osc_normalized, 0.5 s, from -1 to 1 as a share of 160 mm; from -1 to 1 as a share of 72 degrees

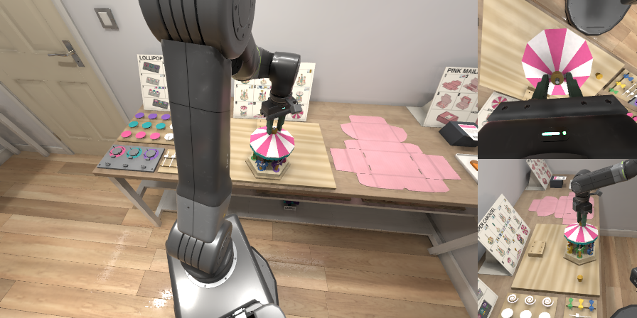R 339 -355 224, 0 0 -100, -8 100 0, 35. Camera -98 -31 685, 59 -24 -77, -38 -92 0

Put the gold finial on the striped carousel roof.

[0.017, 0.031, 0.152, 0.002, 0.001, 0.003, 0.37]
